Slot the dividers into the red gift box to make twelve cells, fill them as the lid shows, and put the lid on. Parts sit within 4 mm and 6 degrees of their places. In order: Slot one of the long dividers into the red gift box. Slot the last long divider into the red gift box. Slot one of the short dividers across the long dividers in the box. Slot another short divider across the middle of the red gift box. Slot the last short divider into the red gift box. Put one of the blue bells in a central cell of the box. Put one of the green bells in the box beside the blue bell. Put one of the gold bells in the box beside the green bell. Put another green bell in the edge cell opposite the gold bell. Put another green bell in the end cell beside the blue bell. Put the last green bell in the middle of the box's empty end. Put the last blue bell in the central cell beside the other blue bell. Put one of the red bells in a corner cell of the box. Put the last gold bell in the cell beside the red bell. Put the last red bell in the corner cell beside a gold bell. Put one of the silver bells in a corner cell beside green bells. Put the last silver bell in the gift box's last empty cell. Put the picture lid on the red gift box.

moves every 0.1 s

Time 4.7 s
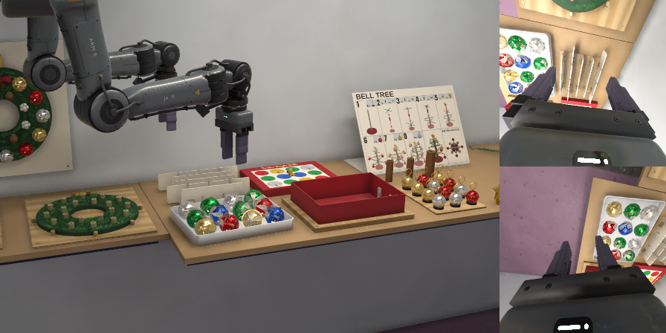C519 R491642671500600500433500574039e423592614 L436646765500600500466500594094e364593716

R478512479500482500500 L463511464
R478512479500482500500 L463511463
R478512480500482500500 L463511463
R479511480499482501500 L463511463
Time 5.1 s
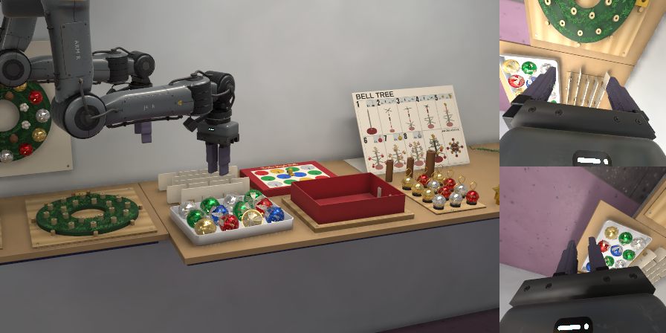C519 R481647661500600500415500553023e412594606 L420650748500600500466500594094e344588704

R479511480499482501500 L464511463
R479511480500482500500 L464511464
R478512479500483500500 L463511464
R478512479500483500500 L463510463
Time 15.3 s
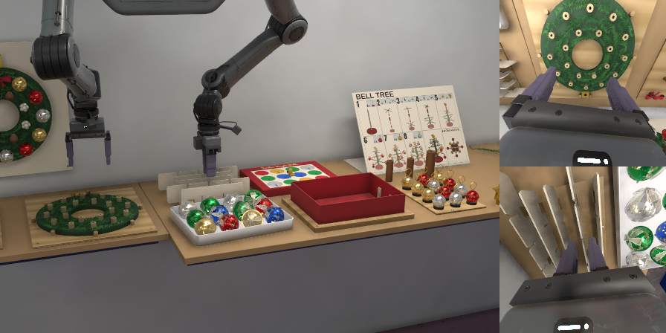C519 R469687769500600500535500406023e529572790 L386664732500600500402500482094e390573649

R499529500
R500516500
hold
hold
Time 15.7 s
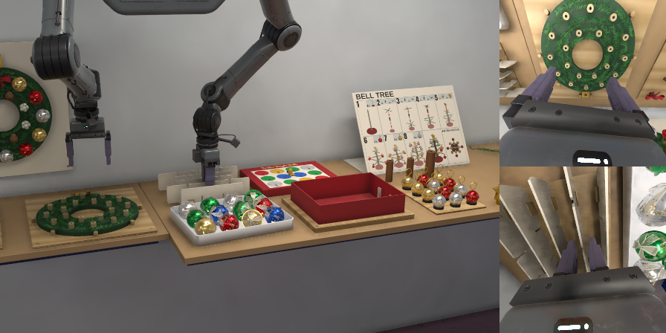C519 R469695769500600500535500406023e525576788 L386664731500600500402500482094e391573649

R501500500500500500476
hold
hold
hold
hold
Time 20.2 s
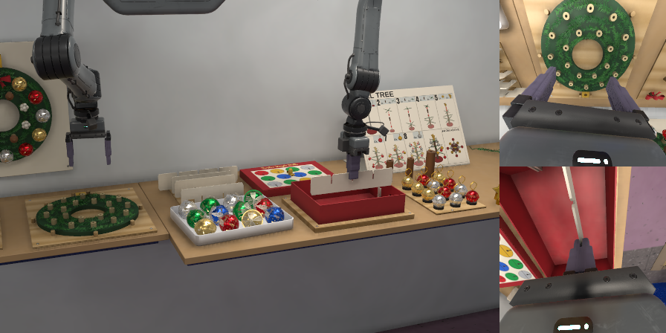C519 R577678741500600500535500406002e585533753 L386664731500600500402500482094e391573649

R500518500
R500522500
R499523500
R500523500500501499500
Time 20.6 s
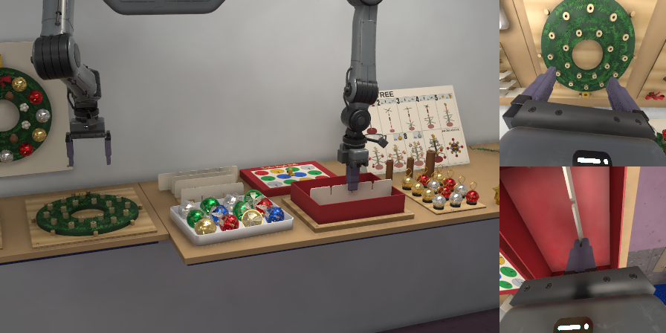C519 R577687741500600500534500406002e581542755 L386664731500600500402500482094e391573649

R500522500
R500520500
R500517500
R500510501
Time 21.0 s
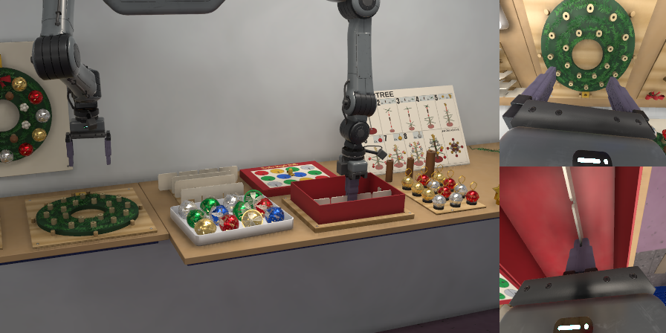C519 R577696741500600500534500406002e577551756 L386664731500600500402500482094e391573649

hold
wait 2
R500501500500500500522
hold
hold
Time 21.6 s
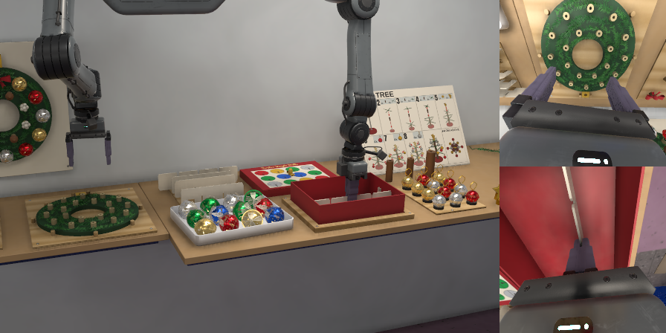C519 R577696741500600500534500406007e577552756 L386664731500600500402500482094e391573649

hold
hold
hold
R500497500
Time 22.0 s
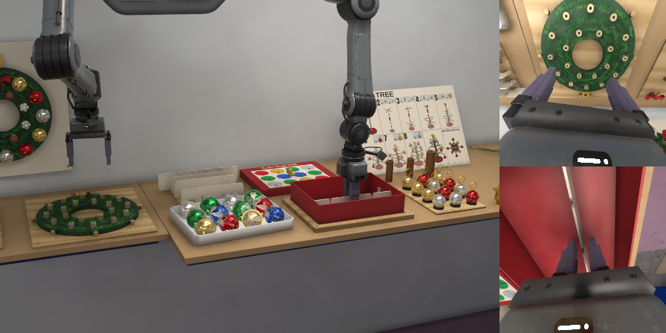C519 R577696741500600500534500406024e577552756 L386664731500600500402500482094e391573649

R500484500
R500470500
R497462502
R491461505
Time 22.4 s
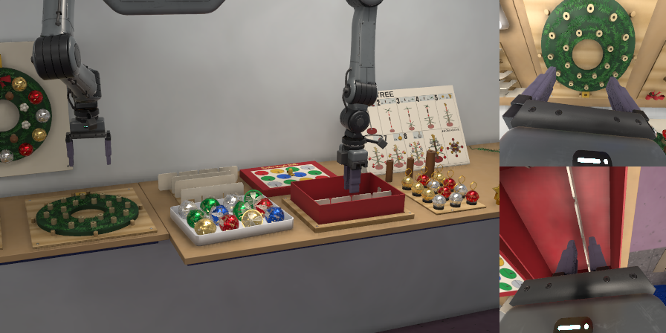C519 R577685741501600500534500406024e582540755 L386664731500600500402500482094e391573649

R479471512
R468484518
R457494523
R454499525
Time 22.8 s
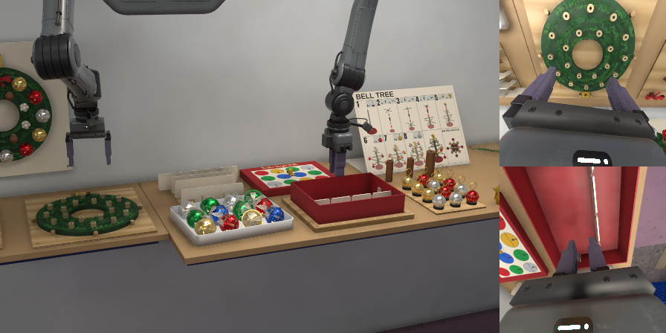C519 R564676748500600500534500406024e584533754 L386664731500600500402500482094e391573649

R453500526500499500500
R452500526
R452500526e489516520
R453501526
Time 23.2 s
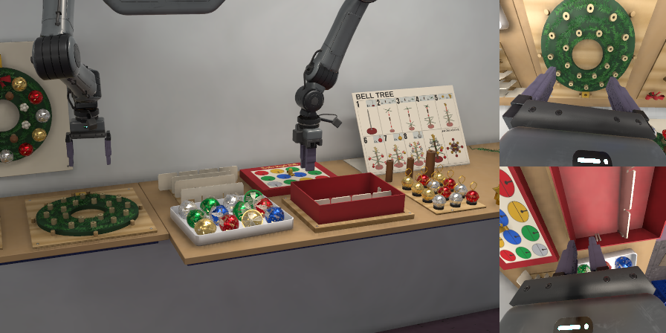C519 R542676759500600500535500406024e581539761 L386664731500600500402500482094e391573649

R453501527
R453500525
R452500526
R453500526
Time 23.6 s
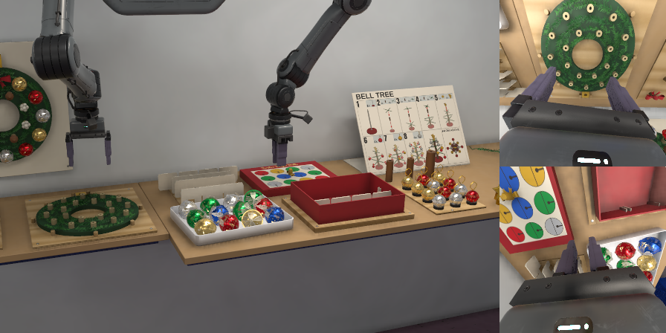C519 R521676771500600500535500406024e573548770 L386664731500600500402500482094e391573649

R453500527
R453500526e470519527
R453500526e467518527
R453500526e465518525
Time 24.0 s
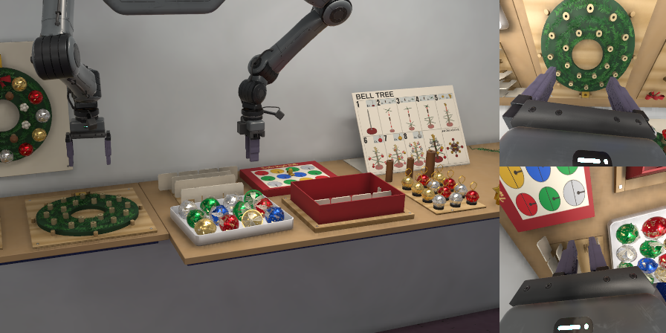C519 R500676782500600500535500406024e560557782 L386664731500600500402500482094e391572649

R453501526
R454500525
R458500523
R465500519
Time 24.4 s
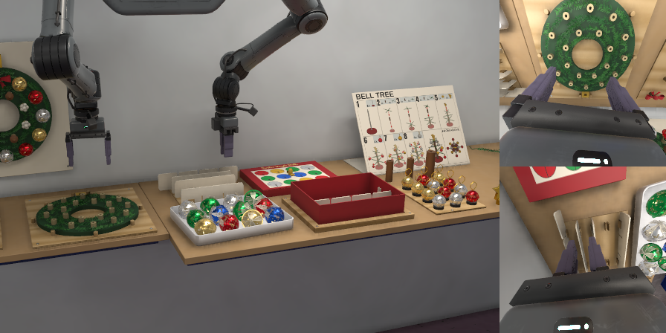C519 R480676793500600500535500406024e543564790 L386664732500600500402500482094e390573649

R480500510
hold
R501500500
hold
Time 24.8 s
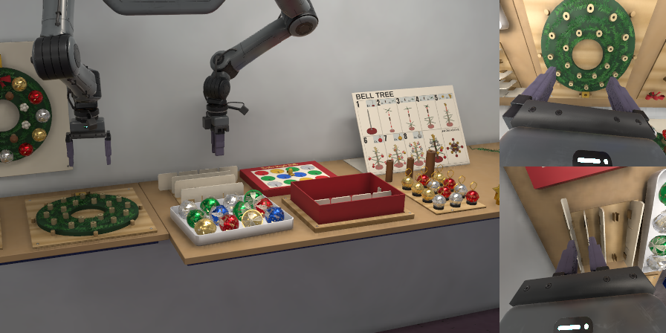C519 R475676795501600500535500406024e538566792 L386664731500600500402500482094e391573649

R498500501
R488501502
R475503503
R467510503
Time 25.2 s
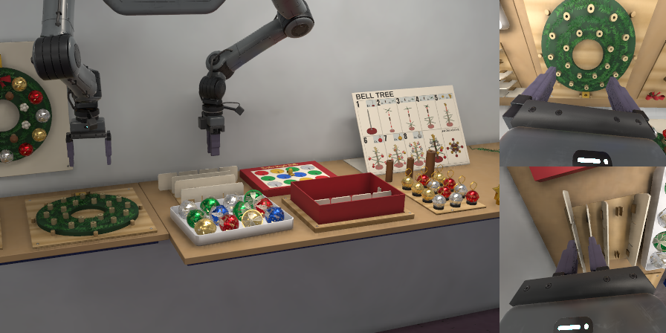C519 R470677796500600500535500406024e534567793 L386664731500600500402500482094e391573649

R468518503e466512504
R477527502
R487533502
R495533500
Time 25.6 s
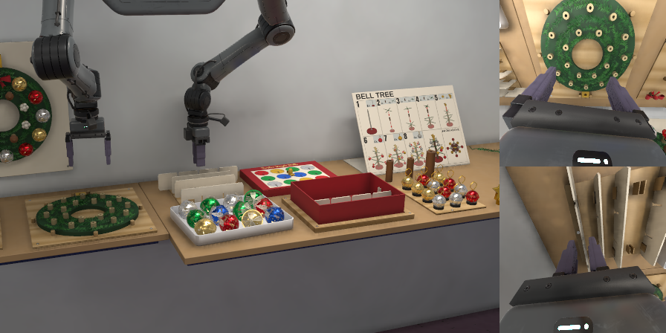C519 R459688797501600500535499406024e520574792 L386664732500600500402500482094e390573649

R499526500
R501514500
R501504501
hold
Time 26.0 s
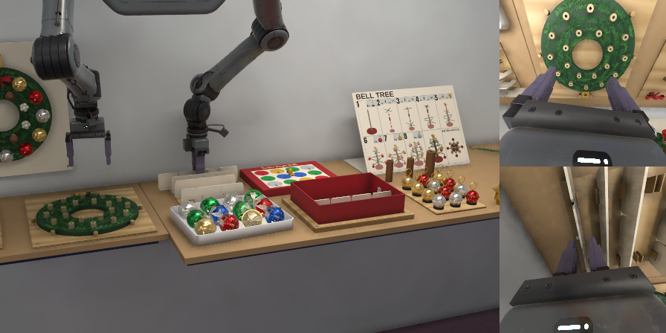C519 R459695797500600500535500406024e516577790 L386664731500600500402500482094e391573649

R500500500500500500476
hold
hold
hold
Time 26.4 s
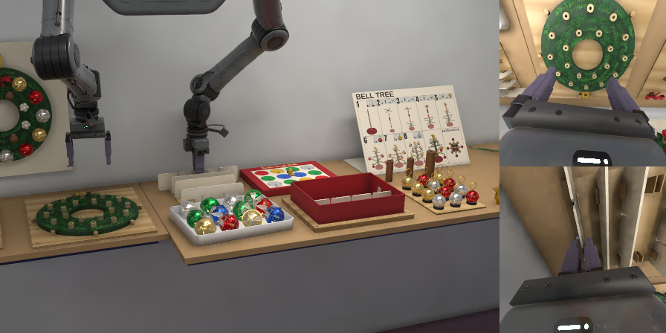C519 R459695797500600500535500406006e516577790 L386664731500600500402500482094e391573649

hold
hold
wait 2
R500485500
R500469500
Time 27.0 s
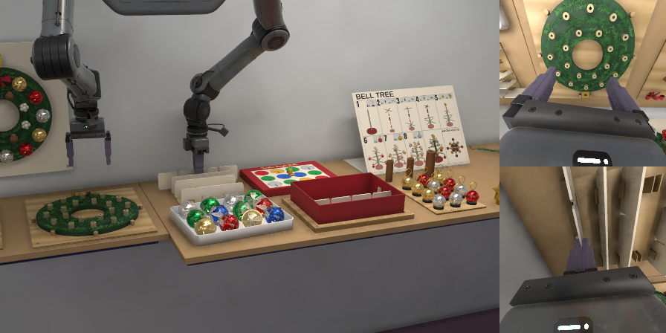C519 R459693797500600500535500406002e518576791 L386664731500600500402500482094e391573649

R502458501500500500500e519483511
R504454499e520481511
R512461496e524484507
R522474492e528487501
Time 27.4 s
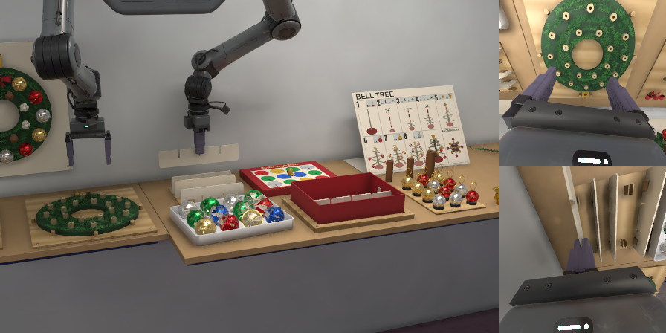C519 R461674797500600501535500406002e527568795 L386664732500600500402500482094e391573649

R535487487e535488494
R544497483
R549502481
R550503481
